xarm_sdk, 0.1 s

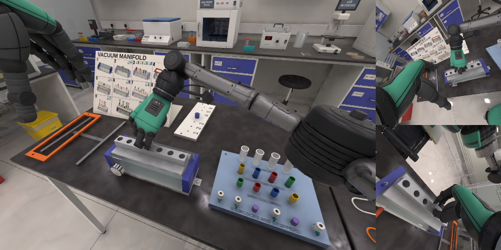R 481 151 948, 12 37 -92, -96 28 -1, 9, tips 15 34 124, 23 58 125, 6 58 125, -10 43 56, -22 42 51. L 368 211 1159, 1 0 -100, -100 0 -1, 96, tips 15 12 123, 21 -106 124, 4 -106 125, -13 -107 122, -28 -104 102. Base. Head 5 27. Camera 173 8 1256, 79 7 -61, 8 -100 -1
right.set_servo_cartesian([481.3, 150.7, 948.3, -179.4, 22.7, -106.2])
right.set_gripper_position(77)
right.move_thumb(14.6, 34.4, 124.4)
right.move_index(23.4, 58.1, 125.3)
right.move_middle(5.6, 58.0, 124.9)
right.move_ring(-10.1, 43.2, 55.8)
right.move_little(-22.1, 41.5, 50.5)
left.set_servo_cartesian([368.0, 210.6, 1158.9, -179.3, -0.1, -90.0])
left.set_gripper_position(850)
left.move_thumb(15.1, 12.0, 123.1)
left.move_index(21.1, -105.7, 124.2)
left.move_middle(4.0, -106.2, 125.3)
left.move_ring(-12.5, -106.9, 121.5)
left.move_little(-28.1, -104.4, 102.2)
base.move(0.0, 0.0, 0.0)
head.move(4.6, 27.4)

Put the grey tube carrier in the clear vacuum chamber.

right.set_servo_cartesian([481.3, 149.8, 942.9, -179.3, 22.7, -106.1])
right.set_gripper_position(0)
right.move_thumb(15.6, 55.5, 116.4)
right.move_index(21.5, 48.9, 121.3)
right.move_middle(5.2, 46.6, 119.3)
right.move_ring(-10.2, 43.4, 55.7)
right.move_little(-21.8, 41.5, 50.4)
left.set_servo_cartesian([367.6, 210.3, 1159.0, -179.3, -0.1, -90.0])
